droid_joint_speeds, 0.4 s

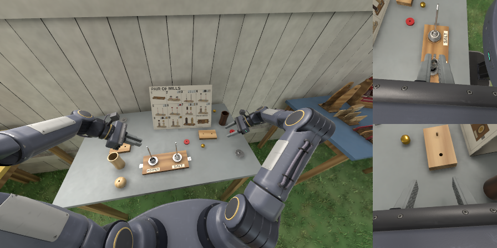R joints 39 45 7 71 21 72 58, 519 -360 71, 14 69 -71, 98 -20 0, 61. L joints 5 14 -5 106 28 67 68, 409 153 221, 0 -71 -71, -100 0 0, 12. Torso joints 524. Base. Camera 51 -13 697, 67 -11 -73, -15 -99 0

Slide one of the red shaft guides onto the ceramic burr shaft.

[0.13, 0.40, -0.07, -0.94, 0.00, 0.51, 0.09, 0.45, 0.00, 0.00, 0.00, 0.00, 0.00, 0.00, 0.00, 1.00, 0.000, 0.000, 0.000, 0.000]
